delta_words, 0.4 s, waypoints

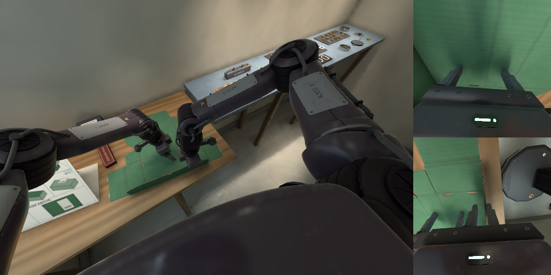R -74 619 292, -10 99 2, 41 6 -91, 20. L -181 677 388, 24 96 11, -41 0 91, 91. Base. Camera 694, 0 82 57, 100 0 0

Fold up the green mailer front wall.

R left 17 down 16 away 44 tipnear 4 ccw 1 tipleft 7 close 1 L down 14 near 2 tipnear 1 ccw 1 open 1 B500501500
